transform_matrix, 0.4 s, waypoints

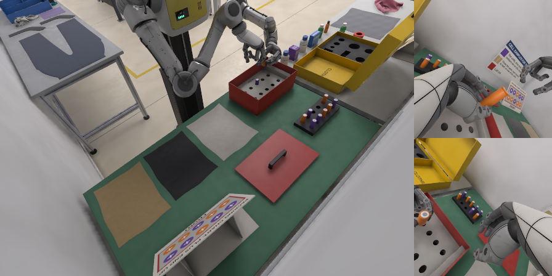R 453 91 1131, 0 -1 -100, 93 36 -1, 34, tips 14 26 134, 26 75 136, 6 76 135, -10 43 72. L 408 239 1032, 9 -98 -19, -100 -7 -7, 15, tips 16 -35 135, 26 -66 135, 7 -66 135, -11 -46 60. Base. Camera 1033 -598 1727, -52 33 -79, 65 76 -11
right matrix: -0.357 0.934 -0.004 0.453 0.934 0.357 -0.007 0.091 -0.005 -0.006 -1.000 1.131; gripper: 0.034; thumb: 0.014 0.026 0.134; index: 0.026 0.075 0.136; middle: 0.006 0.076 0.135; ring: -0.010 0.043 0.072
left matrix: -0.050 -0.995 0.086 0.408 -0.194 -0.074 -0.978 0.239 0.980 -0.065 -0.190 1.032; gripper: 0.015; thumb: 0.016 -0.035 0.135; index: 0.026 -0.066 0.135; middle: 0.007 -0.066 0.135; ring: -0.011 -0.046 0.060
base: 0.000 0.000 0.000

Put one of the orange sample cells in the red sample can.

right matrix: -0.401 0.916 -0.004 0.438 0.916 0.401 0.003 0.142 0.004 -0.002 -1.000 1.134; thumb: 0.015 0.026 0.134; index: 0.026 0.076 0.135
left matrix: -0.007 -0.988 0.152 0.411 -0.064 -0.151 -0.986 0.232 0.998 -0.017 -0.062 1.039; gripper: 0.000; thumb: 0.016 -0.052 0.129; index: 0.025 -0.059 0.133; middle: 0.006 -0.057 0.132; ring: -0.011 -0.045 0.061
